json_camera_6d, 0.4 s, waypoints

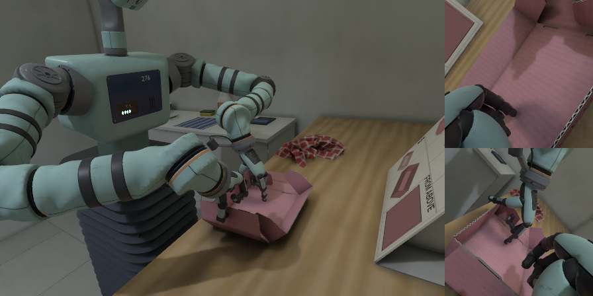R 25 125 532, 19 86 47, 56 -49 67, 30, tips 13 10 91, 13 68 92, 6 37 63. L 76 115 701, -10 86 50, -75 -39 53, 71, tips -2 23 94, 10 -84 105, 5 -37 63. Base. Camera 376, -8 -94 -34
{"right": {"position": [0.025, 0.125, 0.532], "rotation": [-0.806, -0.139, 0.576, 0.562, -0.489, 0.667], "gripper": 0.030, "thumb": [0.013, 0.010, 0.091], "index": [0.013, 0.068, 0.092], "middle": [0.006, 0.037, 0.063]}, "left": {"position": [0.076, 0.115, 0.701], "rotation": [-0.651, 0.327, -0.685, -0.753, -0.393, 0.527], "gripper": 0.071, "thumb": [-0.002, 0.023, 0.094], "index": [0.010, -0.084, 0.105], "middle": [0.005, -0.037, 0.063]}, "base": [0.000, 0.000, 0.000]}

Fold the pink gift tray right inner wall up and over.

{"right": {"position": [0.061, 0.104, 0.583], "rotation": [-0.807, -0.140, 0.573, 0.579, -0.372, 0.725], "gripper": 0.029, "thumb": [0.013, 0.010, 0.090], "index": [0.013, 0.069, 0.091], "middle": [0.006, 0.037, 0.063]}, "left": {"position": [0.076, 0.121, 0.705], "rotation": [-0.652, 0.326, -0.684, -0.748, -0.420, 0.513], "gripper": 0.072, "thumb": [-0.001, 0.023, 0.094], "index": [0.010, -0.086, 0.104], "middle": [0.005, -0.036, 0.062]}, "base": [0.000, 0.000, 0.000]}
